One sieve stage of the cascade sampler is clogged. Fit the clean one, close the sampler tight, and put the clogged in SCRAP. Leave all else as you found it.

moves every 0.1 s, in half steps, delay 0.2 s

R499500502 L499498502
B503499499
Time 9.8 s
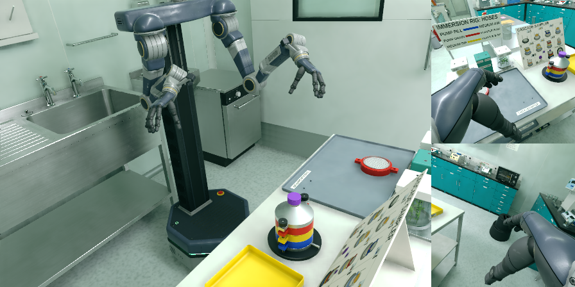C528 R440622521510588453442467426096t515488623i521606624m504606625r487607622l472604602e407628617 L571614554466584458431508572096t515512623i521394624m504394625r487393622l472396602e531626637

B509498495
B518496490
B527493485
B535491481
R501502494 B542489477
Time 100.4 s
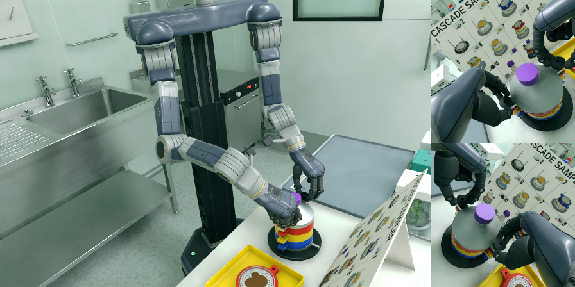C528 R527656423506599516596499471018t515529625i524563625m507561625r490541561l478540555e450622479 L548656450489599490437501577019t514472625i523437625m506438625r490459563l478460557e541633550

R500500503500526500500t502504499 L502500501500526500500i500501500
R500498503500512500500i499498500r500500501l500500501 L502498501497512500500t499496499
Rt503504499i499499500 Lt499494499i500502499m500502500r500499499l500500499
Rt502503500r500500502l500500502 L500500503500500500500m500501500r500499498l500500498
Rr500499502
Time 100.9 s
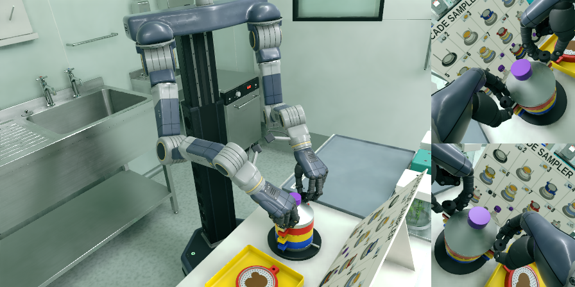C528 R527656424509598515588499452019t514528625i524563625m507562625r490541560l478540554e449625483 L548656450487599492454501589019t516473624i524438625m506438625r490459563l479460557e542634551

Ri500499500l501499502 Lt498495499r499500498
Rt502503499r500500502
Rm500499500
R502500504r500500501l500500501
Rt501502500
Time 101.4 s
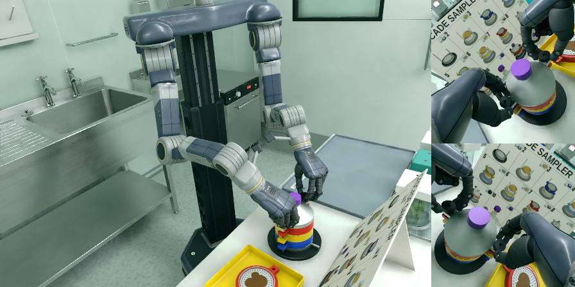C528 R527656424509599514588499452019t514528625i524563626m507561626r490541564l478539558e449625483 L548656450487599493454501589019t515472624i524438625m506438625r490459561l479460555e542634551

Rr500500501
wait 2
Rt501501500 Lt499498499i500501500
Rt501500500i500501500m500499500 Lt500499500i500500501m500501500
Rt500498500i500502500m500502500 Lt500501500i500498500m500498500
Rt500497500i500503500m500503500 Lt500503500i500497500m500497500
Rt500496500i500504500m500505500 Lt500504500i500496499m500495500
Rt501495500i500507500m500508500 L499498502t500505500i500494500m500493500r500500501l500500501
Rt501498500i500505500r500500501l500500501 Lt500502500m500494500r500500502l500500502
Lr500501503
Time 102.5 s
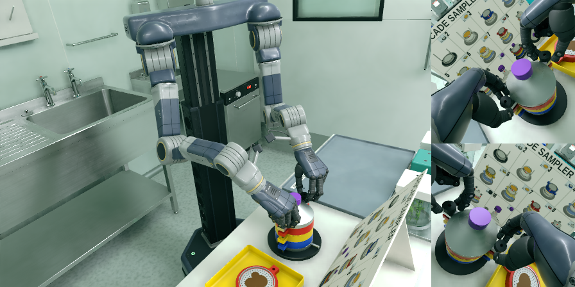C528 R527656424509599515588499452030t514523625i524568626m507567626r490541564l478539558e449625483 L549656450487599493454501589029t515477624i524433625m506433625r490459561l478460556e542634551

Rr500499501l501500501 Lr500501503l500500502
Rl501500501 Lr500500502
R494498498504506498500r500500501 L502498507498492503500r500500502l501500501
R487498488509516494500 L508500513494478508500l501500501
R480500480514522491500 L510500517492468511500
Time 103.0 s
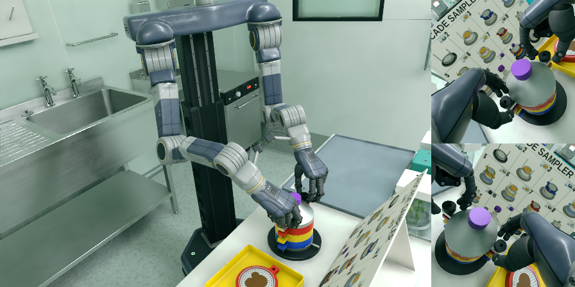C528 R527656424510598515587499450034t515522625i524571626m507571626r490540566l479539559e449625483 L549656450487599492452501588033t515477624i524430625m506429625r490460565l478460558e542634551

R475500479517522490500 L510498520492464511500l500501501
R490500480512518494500 L510498520492462511500
R515498479 L510500520492464511500
R529498494501502498500 L502500524493472510500
R530498520 L492500531
